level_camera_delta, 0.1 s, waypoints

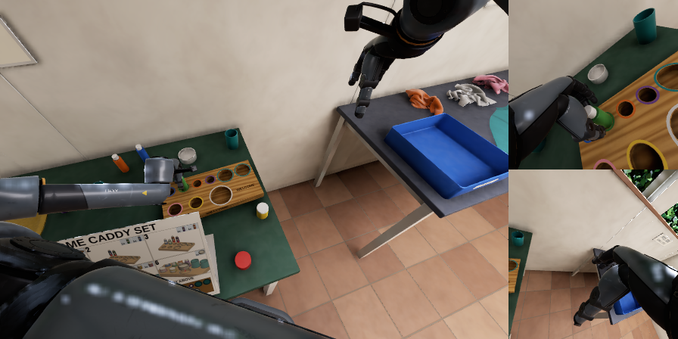R 220 234 382, 0 100 0, 28 0 96, 96, tips 17 -13 122, 29 106 123, 6 107 125, -18 107 121. L -289 642 453, 1 100 0, 36 0 -93, 48, tips 16 -14 124, 26 -79 125, 6 -79 124, -13 -40 66. Base. Head 16 52. Camera 731, 0 79 62, 100 0 0

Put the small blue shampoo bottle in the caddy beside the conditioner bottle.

R501499499t500500500 L500477500500499500499t500500500i500500500m500500500r500500499 B500500500 E501499
